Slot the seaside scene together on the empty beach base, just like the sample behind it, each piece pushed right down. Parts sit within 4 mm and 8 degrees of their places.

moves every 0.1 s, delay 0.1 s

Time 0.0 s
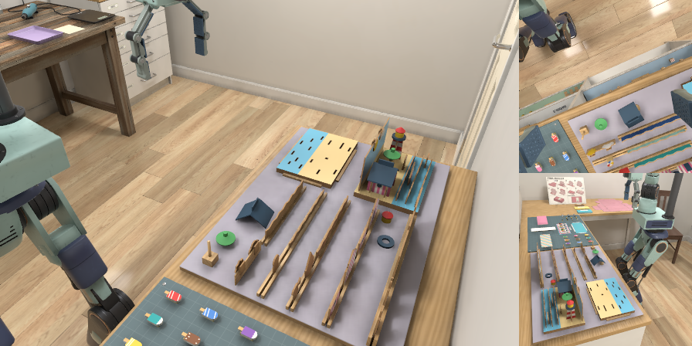C537 R459578439500600499560501580138e376491416

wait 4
Re501500495
hold
hold
hold
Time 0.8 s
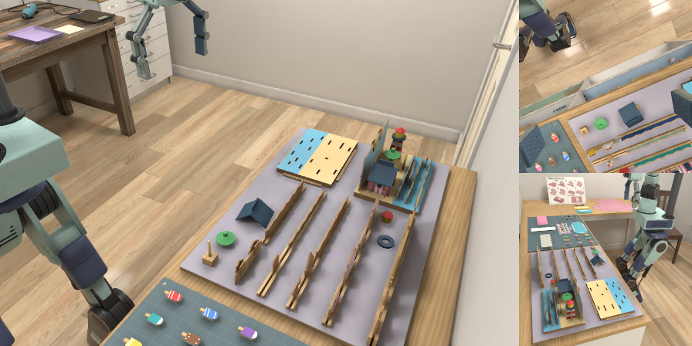C537 R459578439500600499560501580138e377491414

hold
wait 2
B501502501
B502506502
B504511504
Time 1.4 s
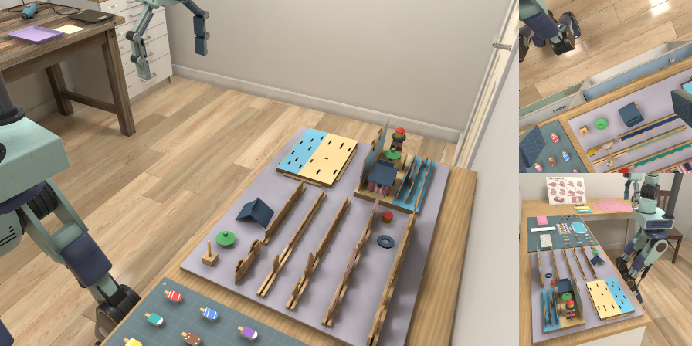C537 R459578439500600499560501580138e377491415

B505515505
B507519507
B508524508
B509527509
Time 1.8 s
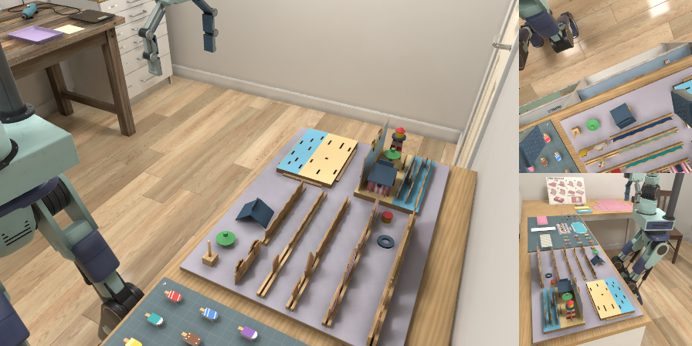C537 R464578444500600499559501581138e382491419

B510530510
B512532512
B513535512
B513536513
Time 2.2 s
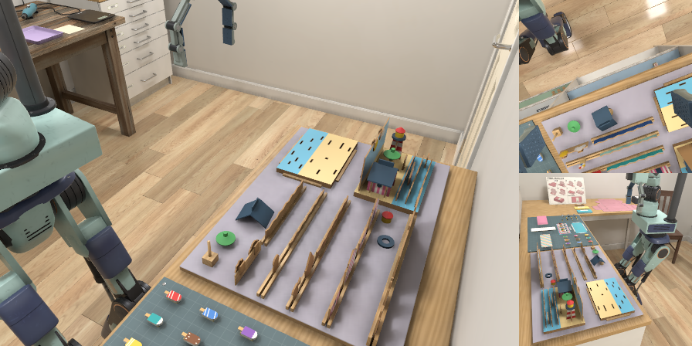C537 R474578455500600499556501583138e393491427

B512537513
B512538513
B513538513
B513537513
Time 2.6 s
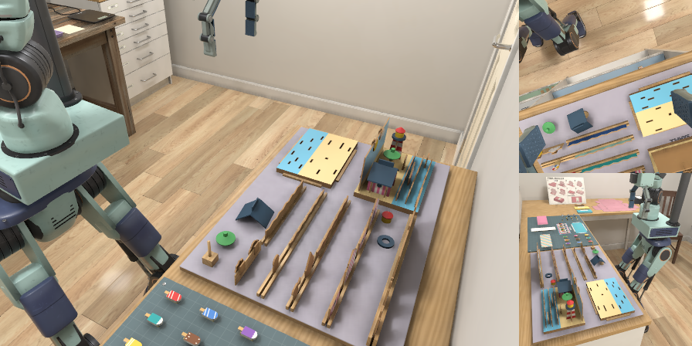C537 R486578470500600499553501585138e407491439

B512535512
B512534512
B511531511
B510528510
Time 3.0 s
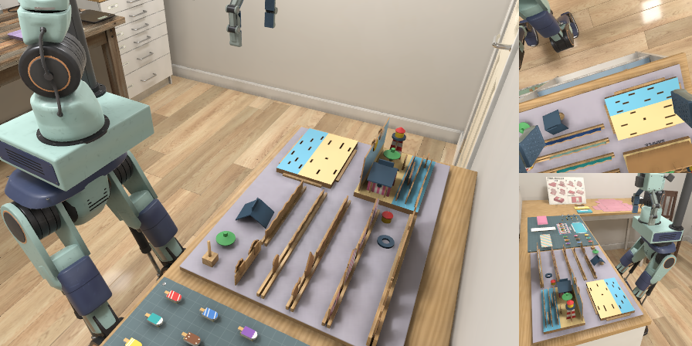C537 R498578484500600499549501587138e419491450

B508525509
B507521507
B506517506
B505513505
